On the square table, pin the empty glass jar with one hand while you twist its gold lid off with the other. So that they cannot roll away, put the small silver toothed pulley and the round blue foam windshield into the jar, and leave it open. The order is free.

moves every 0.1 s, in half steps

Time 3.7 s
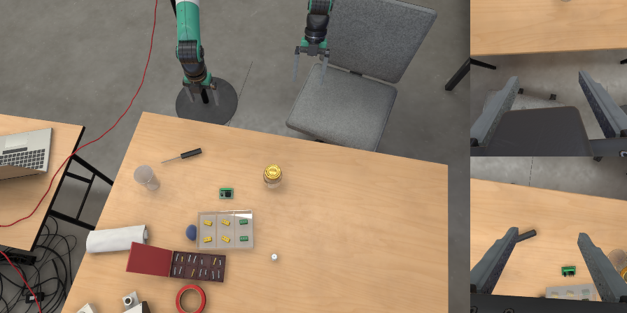C566 R453738407500600500598500481080e454633450 L543737422491588453402500519080e558650502

hold
R462496486496488516500 L493496491498502500500
R402488463486470540500 L481492477496506501500
R352472435478450563500 L469486463493510503500
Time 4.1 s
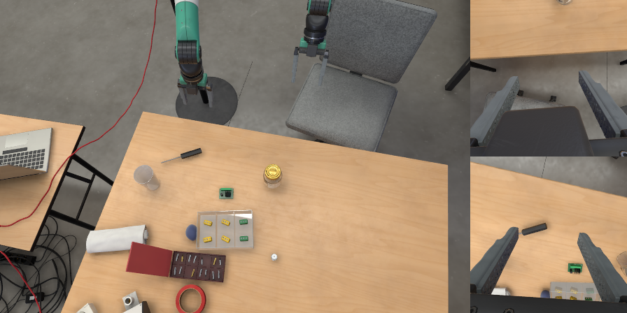C566 R443737404487599495599512491080e454633450 L541736420490587452402500521080e558650501

R333454414475440575500 L462482458493512503500
R344430394472432577500 L456480455493514503500
R364412379472428577500 L453478452493514503500
R394398373473426575500 L447476450491516505500
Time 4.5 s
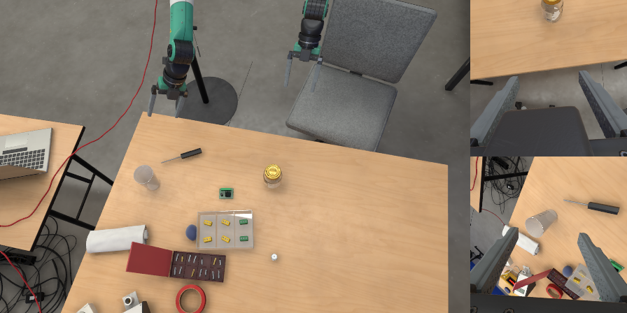C566 R417725386453582468580555523080e451634451 L533732412484585449404499529080e558651496

R423388367473424571500 L443472449491516505500
R455386370476424565500 L439468450491518505500
R480390378477424559500 L432466451491518505500
R506400390478428549500 L428464453491518507500
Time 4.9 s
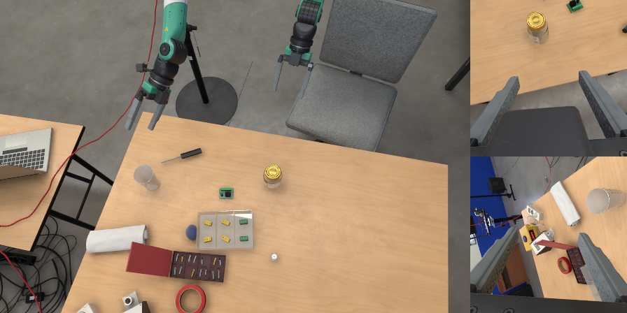C566 R409706363449556435538583541080e449634451 L522727404476581447408499539080e557652490

R525410403480432537500 L424462452489518506500
R539418417480438525500 L420460456489520506500
R547422430478442515500 L417456457489520506500
R556420440476444509500 L413454463491520507500
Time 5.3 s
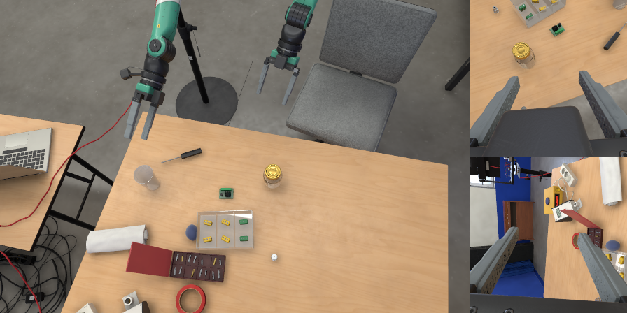C566 R415692349470541414510591539080e446634453 L508720396467577445413498549080e554652482

R562416451475444506500 L410452466491520509500
R567404459474442508500 L407450470491522509500
R569396472474440514500 L405448474489522508500
R571388486474438524500 L402444477489522508500
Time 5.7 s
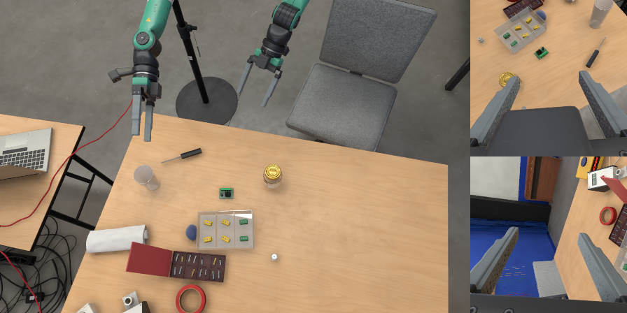C566 R427675341500526403492596526080e443636455 L492711390457572445420498560080e550652476

R573388501473436532500 L401442483491520509500
R572392519474436541500 L401442489491520509500
R568402534477436547500 L402442493491522509500
R559418551482438556500 L403442498491522509500
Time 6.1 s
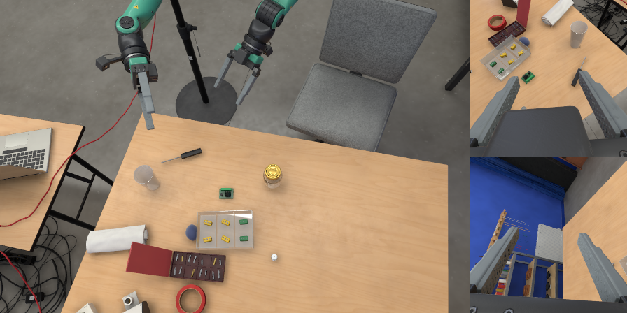C566 R439657345531517406462593504080e440638459 L474701388447566447428498570080e545651470

R551436562487442563500 L405440500491522509500
R533458574492448568500 L406438506493520509500
R516478581497454572500 L408438508493520509500
R493494588505462574500 L411440513493518509500
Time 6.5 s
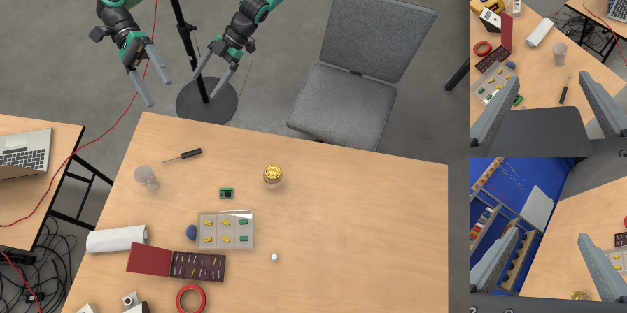C566 R444650357548530418430569484080e438640462 L458690389437561451438498578080e539649465

R475504589511470574500 L413442515493518509500
R454512592515480573500 L418442520493518509500
R435514595520488572500 L422444523493518509500
R422512600524496568500 L428446524493518507500
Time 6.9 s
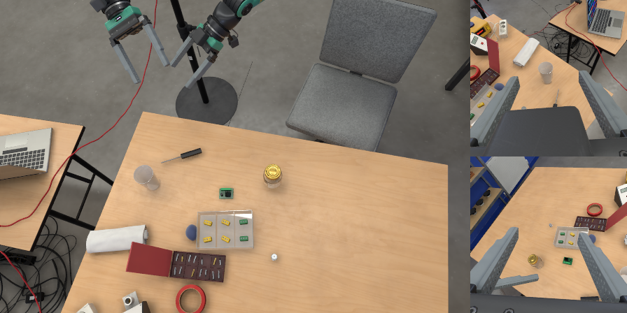C566 R436652374538557427408535480080e437641466 L443680393429555456446499584080e532646462

R412508602527504563500 L432450524493516507500
R410502602528512555500 L438450523495514507500
R412498602527518549500 L442454526495512507500
R433496581521516535500 L457464520497510506500
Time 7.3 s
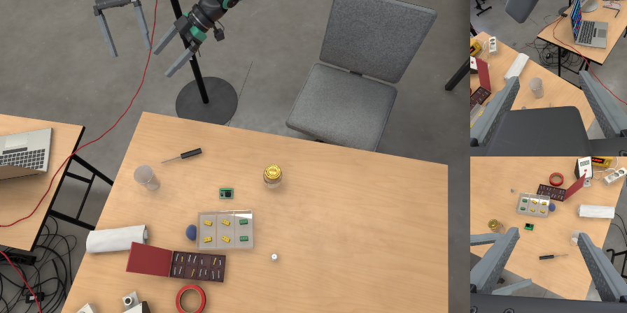C566 R421652391510576436401505490080e437643469 L432671397424551460453500589080e527644460

R462496549513510520500
L493494503
R497500504
hold
hold
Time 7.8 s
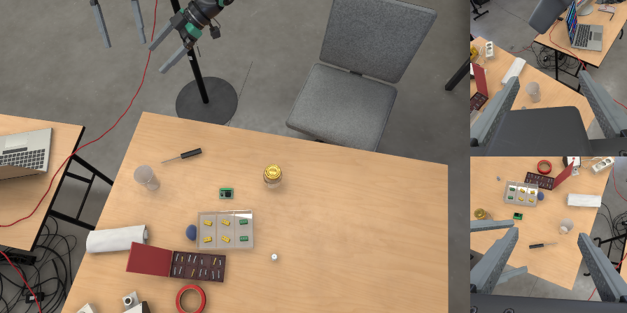C566 R418651395504579439400500493080e437643470 L430670398422550461455500589080e526643460

B500500503
B501499511
B501499524
B502498537
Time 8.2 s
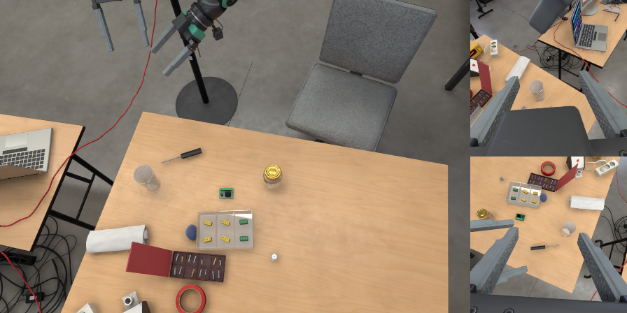C566 R421651391507579439401500489080e437643468 L434670395424550458451500587080e527643460

B503498548
B504497558
B504497566
B504496574
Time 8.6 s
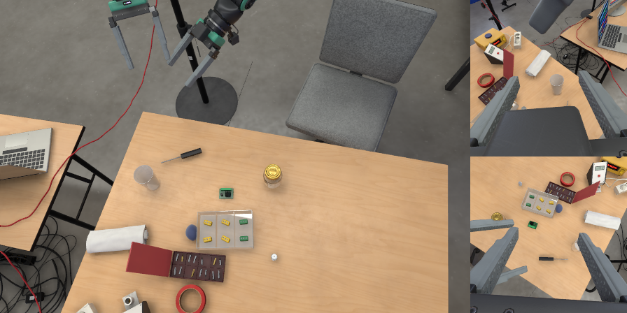C566 R438651378517579441404500473080e440643457 L450670383432550446438500578080e530643463

B505496579
B505496583
B505496585
L500500500 B505496585
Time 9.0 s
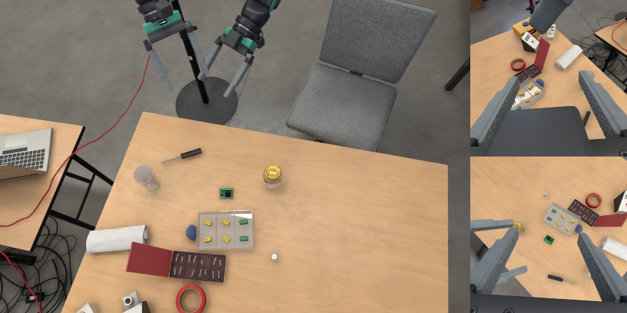C566 R464652364530579447413500451080e448643441 L474670372446550432421500562080e534643467

B505496583
B505496578
B505497572
B504497565
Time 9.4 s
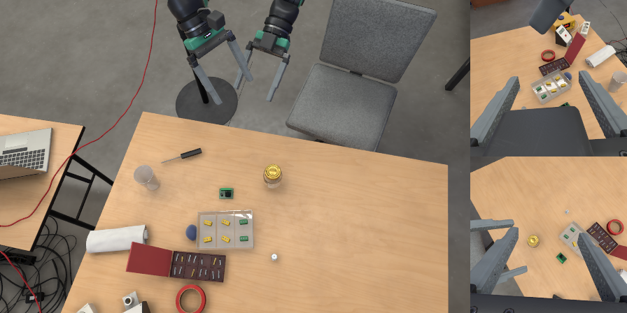C566 R491652356541579454425500434080e459643428 L499670366462550422410500544080e537643473

B503497556
B502498546
B502498534
B502499522
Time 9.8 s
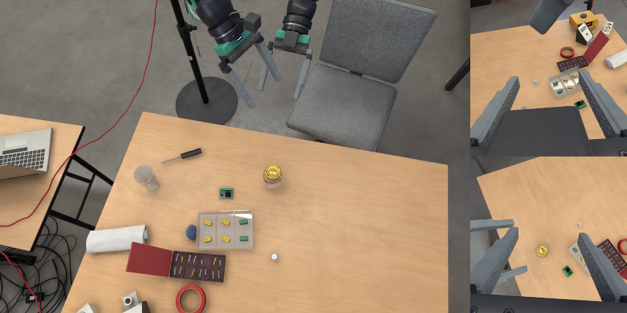C566 R506652355546579459434500425080e467643422 L513670365472550418405500532080e538643476

hold
hold
hold
hold
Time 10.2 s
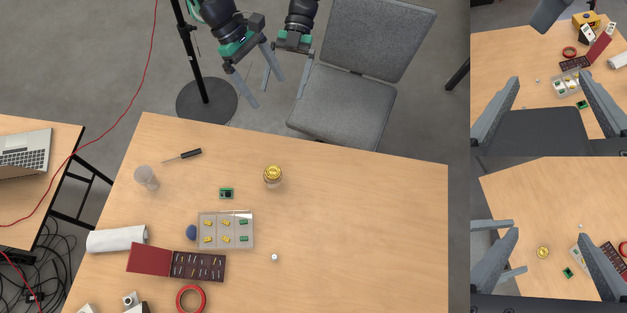C566 R507651354546579460434500425080e468643421 L514670365473550418405500532080e538643477

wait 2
R500506500 L500506500
R500516500e500516500 L500516500e500516500
R500528500e500528500 L500528500e500530500
R500540500e500544498 L500542500e500544500
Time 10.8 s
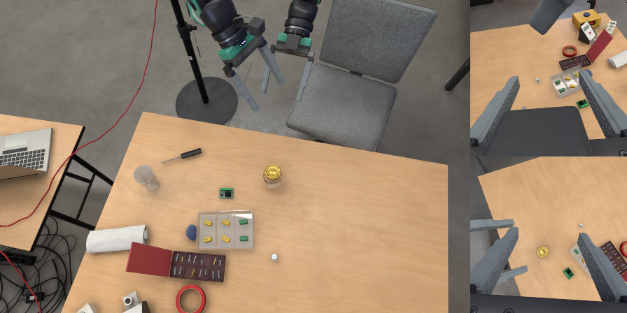C566 R507655354546579460434500425080e468645421 L514673365473550418405500531080e538645477

R500550500e500548500 L500550500e500548500
R500562500e499554506 L500562500e500552500
R500562500e499556506 L500562500e500552502
R500558500e499554504 L500558500e500552500
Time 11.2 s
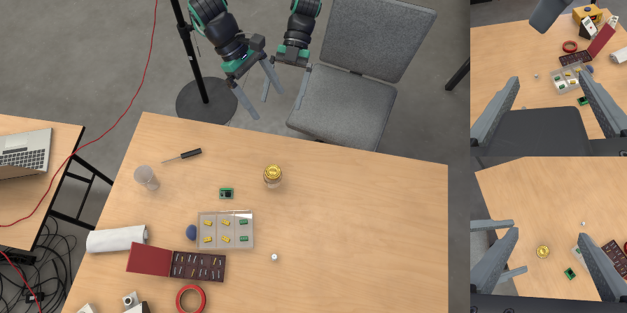C566 R507665354546579460434500425080e468654422 L514684365473550418405500531080e538654477

R500552500e500552500 L500550500e500552500
R500552500e500552500 L500550500e500552500
R500552500e500552500 L500552500e500552500
R500552500e500552500 L500554500e500552500
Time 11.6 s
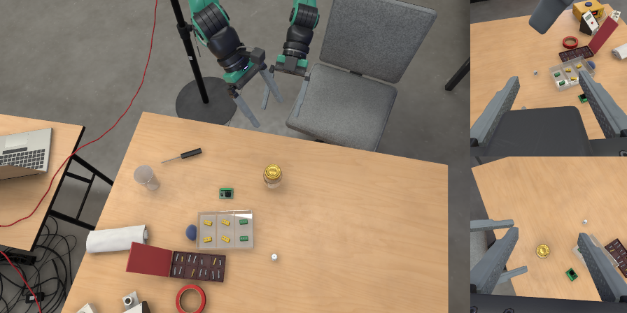C566 R507674354546579460434500425080e468664422 L514693365473550418405500531080e538663477

R500550500e500552500 L500550500e500552500
R500550500e500552500 L500550500e500552500
R500550500e500552500 L500550500e500552500
R500552500e500552500 L500552500e500552500
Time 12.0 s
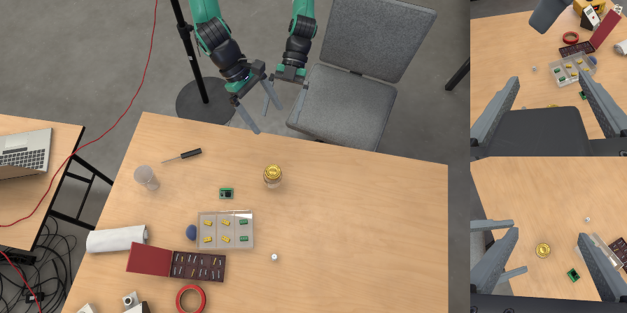C566 R507683354546579460434500425080e468673422 L514702365473550418405500531080e538673477

R500552500e500552500 L500552500e500552500
R500550500e500552500 L500550500e500552500
R500550500e500552500 L500550500e500552500
R500552500e500552500 L500552500e500552500
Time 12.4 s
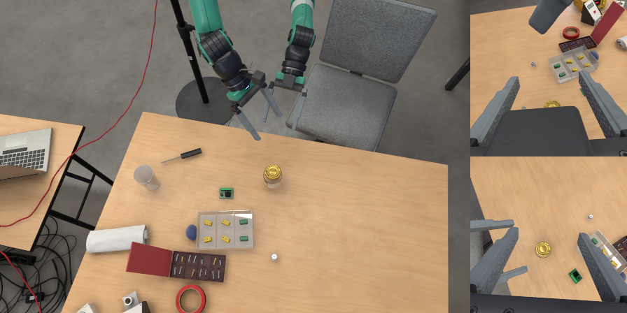C566 R507691354546579460434500425080e468682422 L514710365473550418405500531080e538682477

R500552500e500552500 L500552500e500552500
R500552500e500552500 L500552500e500552500
R500548500e500550498 L500546500e500552500
R500538500e501548492 L500538500e500550500
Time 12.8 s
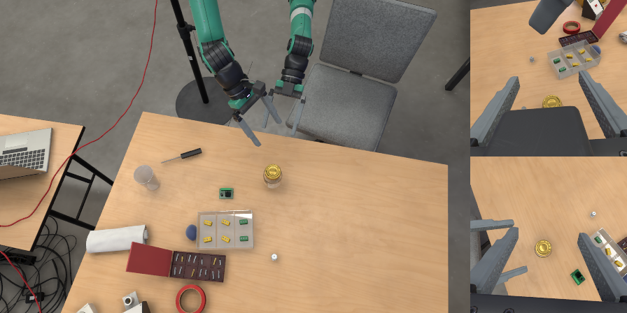C566 R507701354546579460434500425080e468691422 L514720365473550418405500531080e538691477

R500526500e501534492 L500526500e500538500
L500514500
hold
R500502500
hold
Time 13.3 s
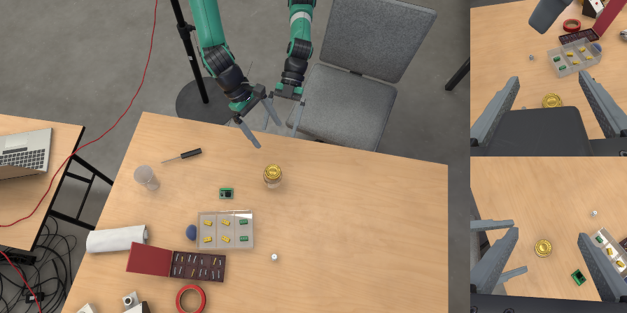C566 R507704354546579460434500425080e468695421 L514722365473550418405500531080e538696477

hold
hold
L500502500
R500506500e500506500 L500506500e500506500
R500516500e500516500 L500516500e500516500
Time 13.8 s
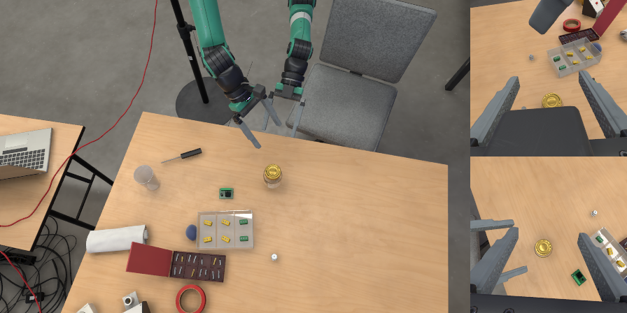C566 R507704354546579460434500425080e468696421 L514723365473550418405500531080e538696477

R500528500e500530500 L500528500e500530500
R500540500e500542500 L500542500e500542500
R500552500e500550502 L500552500e500550500
R500562500e499556506 L500562500e500552500
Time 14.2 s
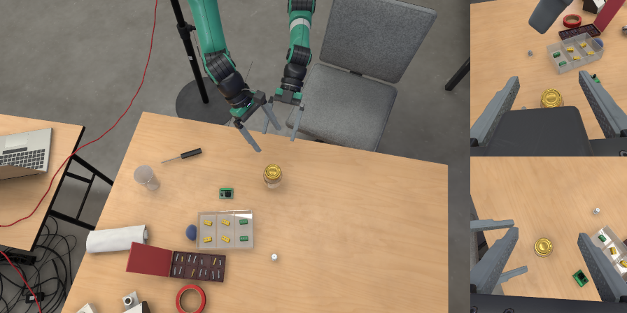C566 R507712354546579460434500425080e468702421 L514730365473550418405500531080e538702477

R500562500e499556506 L500562500e500552500
R500558500e499554504 L500558500e500552500
R500556500e500554502 L500556500e500552500
R500554500e500554502 L500554500e500552500
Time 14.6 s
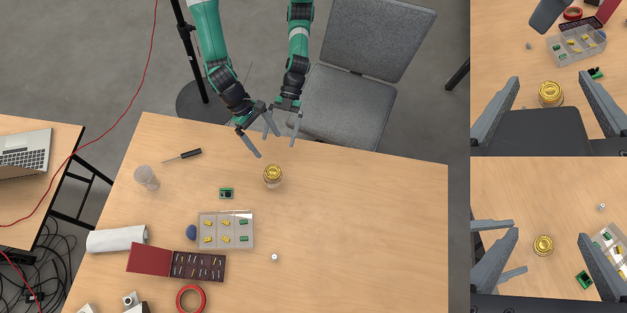C566 R507721354546579460434500425080e468712422 L514739365473550418405500531080e538711477

R500552500e500552500 L500552500e500552500
R500550500e500552500 L500550500e500552500
R500552500e500552500 L500550500e500552500
R500550500e500552500 L500550500e500552500
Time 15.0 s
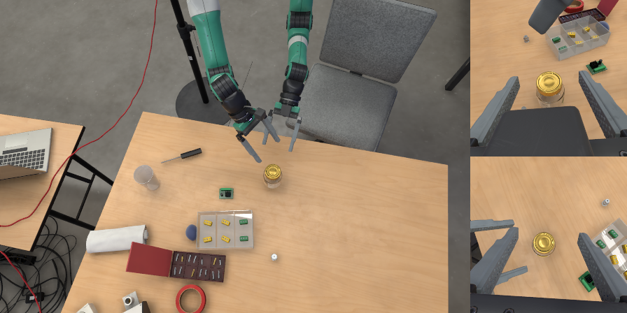C566 R507731354546579460434500425080e468721422 L514750365473550418405500531080e538720477

R500550500e500552500 L500550500e500552500
R500550500e500552498 L500550500e500552500
R500554500e500552502 L500554500e500552500
R500554500e500552502 L500554500e500552500
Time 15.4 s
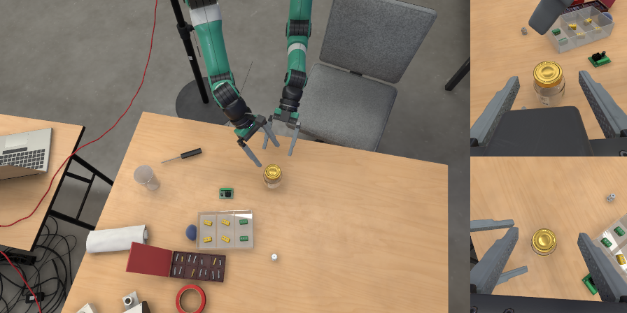C566 R507741354546579460434500425080e468730422 L514759365473550418405500531080e538730477

R500552500e500552502 L500554500e500550500
R500550500e500550500 L500550500e500550500
R500546500e500548498 L500546500e500550500
R500548500e500550500 L500548500e500550500
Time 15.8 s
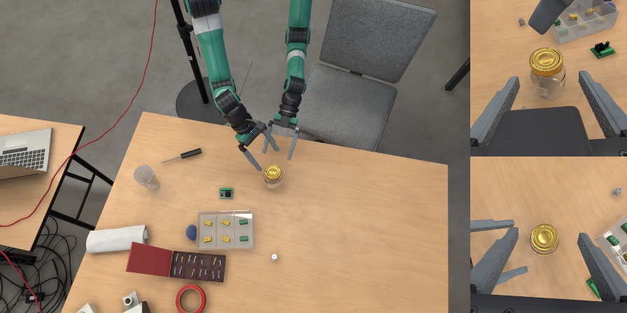C566 R507749354546579460434500425080e468739422 L514768365473550418405500531080e538739477

R500546500e500550498 L500546500e500550500
R500540500e501548494 L500540500e500550500
R500528500e501536492 L500528500e500540500
R500514500e501520494 Le500524500
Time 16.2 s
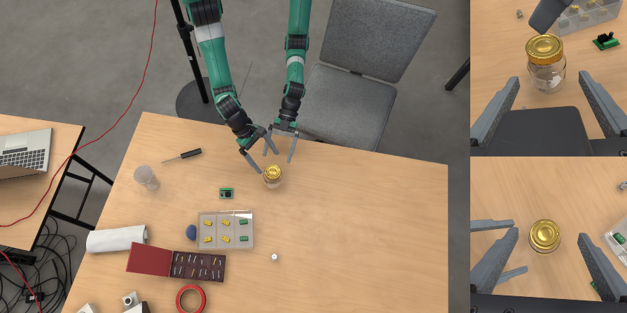C566 R507756354546579460434500425080e468747421 L514774365473550418405500531080e538747477

hold
hold
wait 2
R502512498498502498500 L499512492
R507526495497502495500 L497524481
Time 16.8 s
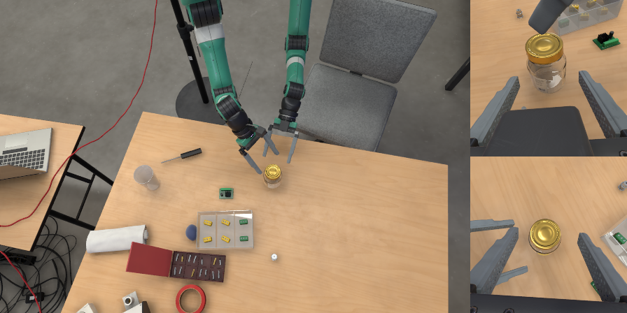C566 R507756354546579460434500425080e468748421 L514774365473550418405500531080e538748476

R513548492493504493500 L491538464
R520562491491506491500 L485544453
R520570491489508490500 L482544445
R517564494491506491500 L482540445
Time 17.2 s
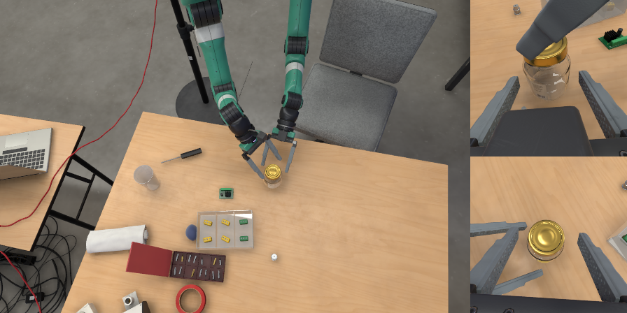C566 R510766353549575455432500427080e467752429 L512782358472550418405500532080e537743469

R509548495 L484528455
R504530499 L489520468
R500516498 L494510483
hold
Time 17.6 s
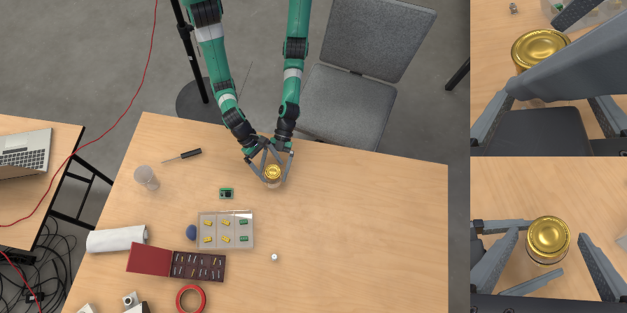C566 R511772352550572452431500428080e466753434 L510786351472550418405500532080e535735459

hold
L500500498500500498480
hold
hold
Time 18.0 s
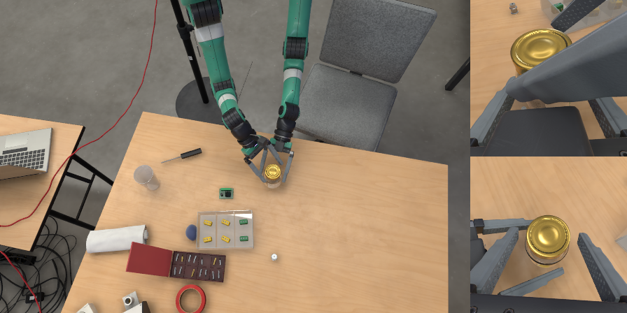C566 R511773352550572452431500428080e466753434 L510786351473550418405500532080e535735459

L500500500502500500500
hold
hold
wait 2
R500500502498500500470
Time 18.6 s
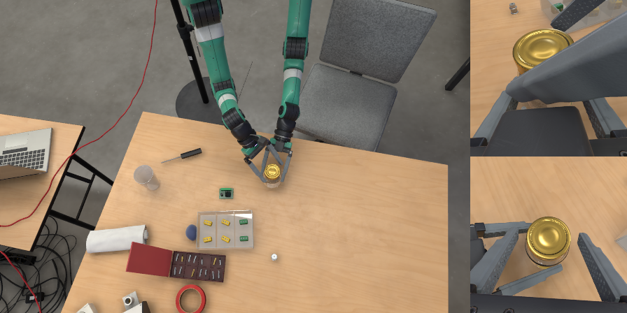C566 R511773352550572452431500428080e466753433 L510786351473550418405500532068e535735459

hold
hold
hold
hold
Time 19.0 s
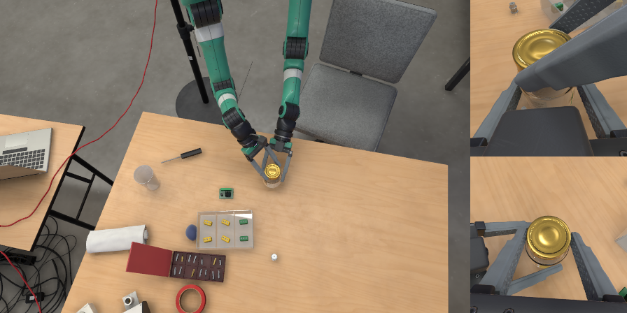C566 R511773352550572452431500428058e465754434 L510786351473550418405500532068e535735459

hold
R502500500500490500500
R502500500500472500500
R504500503502446500500
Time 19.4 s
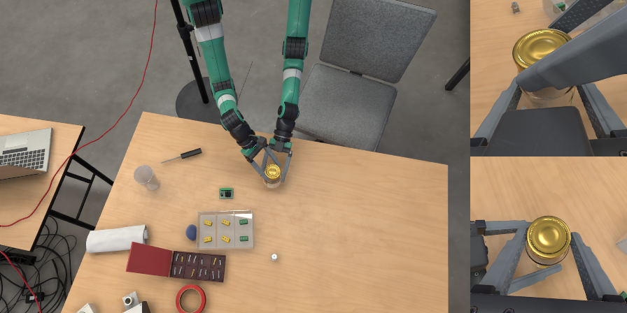C566 R511773352554572456436500423058e465753433 L510786351474550417405500530068e534735459

R503502505502418500500
R503502505500400502500
R503502507500392500500
R501502506500396500500
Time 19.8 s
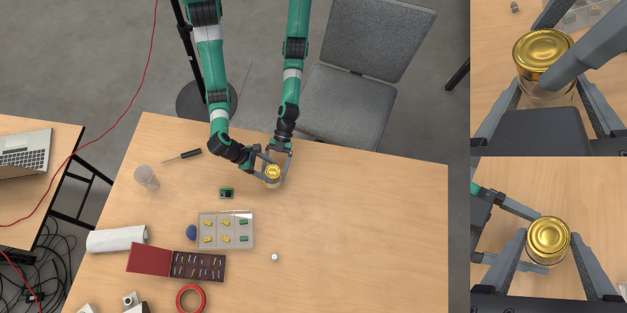C566 R511773352569572493490500401058e463746417 L510786351473550418405500531068e535735459

R501502506500406500500
R501502506500414502500
R501500506500428502500
R499500504500440500512
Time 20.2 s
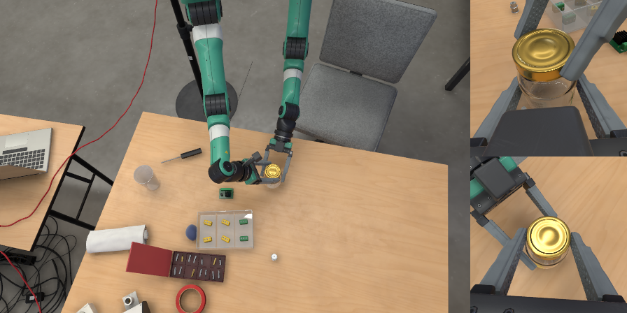C566 R511772353564572528539500408058e465728396 L510786351473550418405500531068e535735459

R499500506500462500500
R499500504500480500500
hold
hold
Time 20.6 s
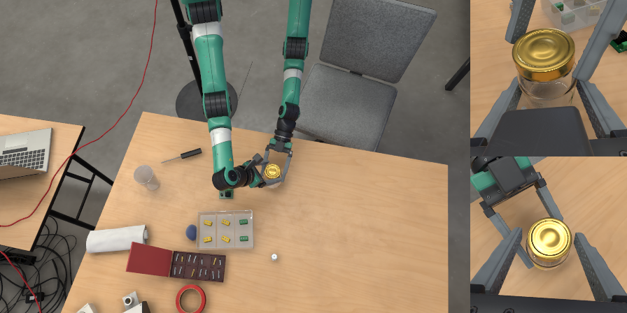C566 R511772354560572536551500414070e467716389 L510786351473550418405500532068e535735459

R500502498498512502500
R500502498498528502500
R500502500500546500500
R500502500500564500500
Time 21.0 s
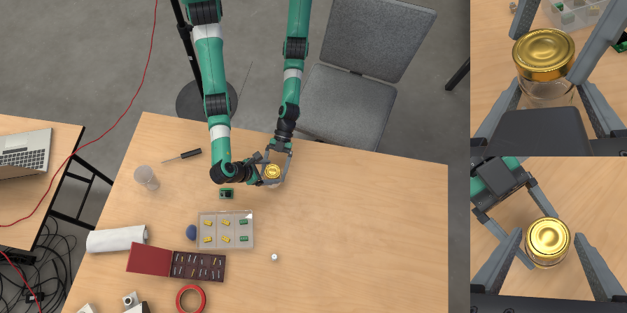C566 R512773353565573524535500406070e465726395 L510786351473550418405500532068e535735459

R500502500500576498500
R500502500500588498500
R500500498500598498500
R500500498502604498500
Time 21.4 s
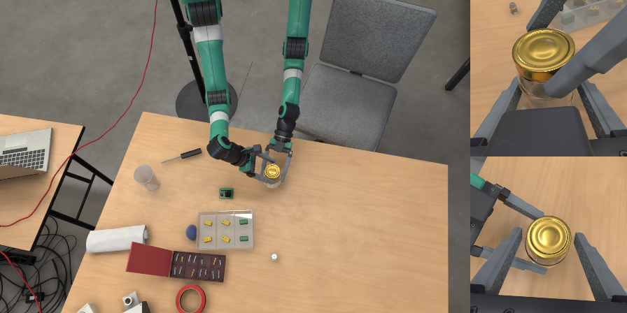C566 R511773353567573487482499402070e463744414 L510786351473550418405500532068e535735459

R500500498500606498500
R498498498501592496500
R498496498498572498480
R498496498498544498500
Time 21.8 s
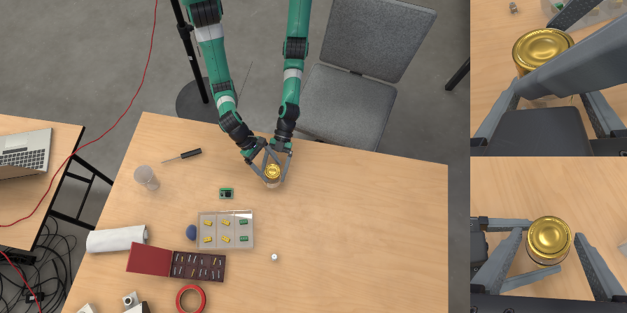C566 R511773352554572457438500422070e465753432 L510786351473550418405500532068e535735459

hold
hold
R500500500
R500500500500500500500
hold
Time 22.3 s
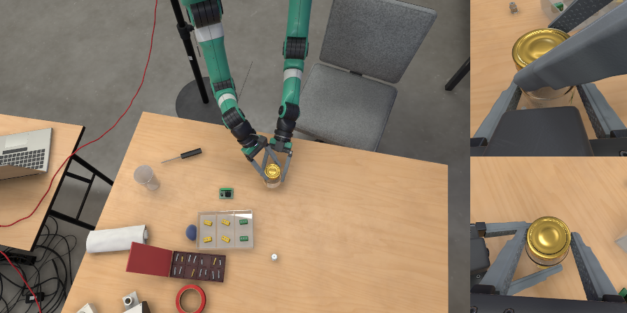C566 R511772352550572452431500428058e465754434 L510786351473550418405500532068e535735459

R500500500500486500500
R502502502500466500500
R502502502502438500500
R501502504500416502500
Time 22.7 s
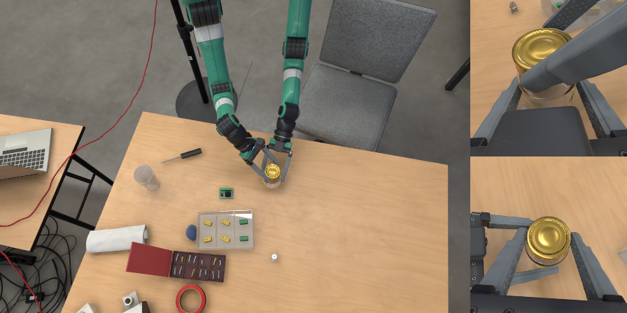C566 R511772352560572465450500414058e465752429 L510786351473551418405500531068e535735459

R501502504500400502500
R501502506500394502500
R501502504500400500500
R501502504498410500500
